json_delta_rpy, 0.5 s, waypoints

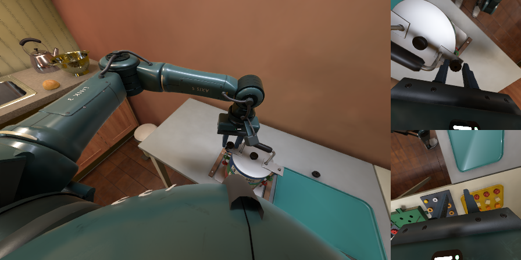R 163 -532 236, 1 0 -100, 95 -31 1, 37. L 394 -28 184, 0 0 -100, -13 99 0, 32. Base. Head 16 49. Camera 105 21 562, 63 18 -75, 27 -96 0

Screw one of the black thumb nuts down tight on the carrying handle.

{"right": {"position": {"x": 0.1, "y": -0.1, "z": -0.3}}, "left": {"position": {"x": 0.0, "y": 0.1, "z": -0.1}, "rotation": {"roll": 0.0, "pitch": 0.0, "yaw": 49.1}}, "base": {"forward": 0.0, "left": -0.1, "turn_left": 0.0}}
